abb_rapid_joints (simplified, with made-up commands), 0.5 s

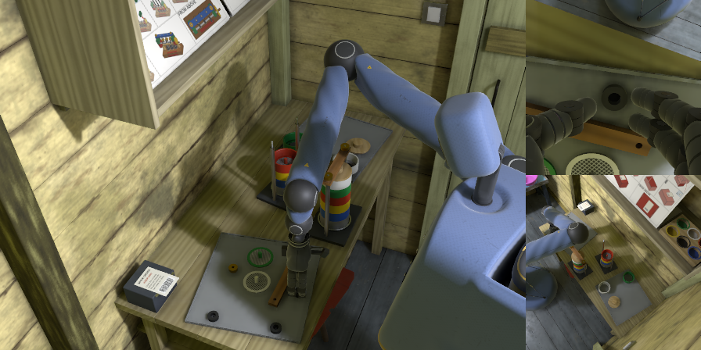R joints 109 4 -112 126 -62 3 85, 474 120 57, 0 1 -100, -57 82 1, 35, tips 0 -29 176, 15 28 178, -15 28 178. Torso joints 636. Base. Camera -272 932 1432, 56 -52 -65, -71 -70 -5
MoveAbsJ [108.8,3.8,-112.0,126.2,-62.3,3.1,84.8], v10, fine, tool0;
g_MoveTo 35.1;
Set_thumb [0.0,-29.4,176.3];
Set_index [15.2,28.2,178.4];
Set_middle [-15.2,28.0,177.8];
Set_torso [636.3];
Set_base [0.0,0.0,0.0];

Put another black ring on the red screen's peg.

MoveAbsJ [106.8,3.5,-113.4,125.6,-62.0,1.0,84.1], v50, fine, tool0;
g_MoveTo 34.9;
Set_thumb [0.0,-29.5,176.2];
Set_index [15.2,28.3,178.4];
Set_middle [-15.2,27.7,177.7];
